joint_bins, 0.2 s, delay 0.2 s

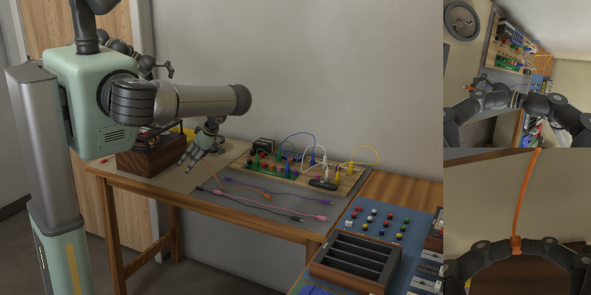R joints 79 -2 -102 68 -55 10 -38, 489 181 54, -15 41 -90, -94 -33 1, 6, tips 0 -14 128, 23 89 140, 0 10 130, -23 84 143. L joints 136 110 -116 134 -57 8 -104, 479 343 342, 68 -48 -56, 35 -46 82, 16, tips 0 18 129, 23 -102 129, 0 -16 131, -23 -103 129. Torso joints 778. Base. Camera -369 -1285 849, 51 76 -40, 83 -56 -3

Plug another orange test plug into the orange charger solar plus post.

145 120 114 126 118 119 112 0 128 127 128 128 128 128 128 129 128 128 126 129 128 128 128 128 128 128 128 33 128 128 128 128 128 128 128 128 128 128 128 128 128 128 128 128
